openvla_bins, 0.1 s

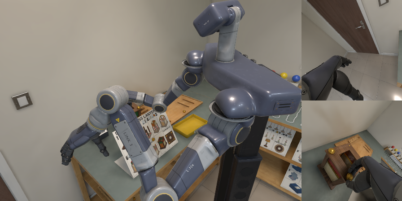R -183 82 1393, 5 87 49, 50 -45 74, 21, tips 15 28 125, 23 64 125, 6 64 125, -10 43 56, -22 42 51. L -205 176 636, 5 87 49, 100 -7 3, 96, tips 15 12 123, 21 -106 124, 4 -106 125, -13 -107 122, -28 -104 102. Base. Camera 963, -4 -87 -49

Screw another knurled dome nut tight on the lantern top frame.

128 128 129 126 99 111 71 128 127 128 128 128 128 128 129 128 128 128 128 128 128 128 128 128 128 128 128 128 255 128 128 128 128 128 128 128 128 128 128 128 128 128 128 128 128 128 128
